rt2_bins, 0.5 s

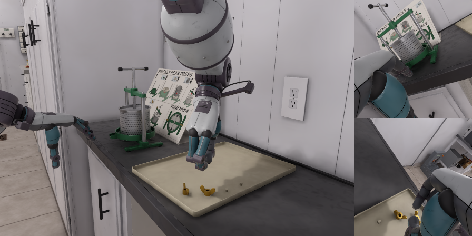R 660 -376 71, -1 0 -100, -79 -61 0, 7, tips 24 39 133, 26 77 135, 8 54 93. L 404 0 36, 34 15 -93, -84 -39 -38, 119, tips 21 14 152, 30 -130 154, 6 -130 154. Camera 315 -884 338, 46 86 -23, 88 -47 0

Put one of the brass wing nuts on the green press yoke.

0 129 119 101 128 127 122 241 128 128 128 128 128 128 128 128 128 128 128 128 128 128 128 0 128 128 128 128 128 128 128 128 128
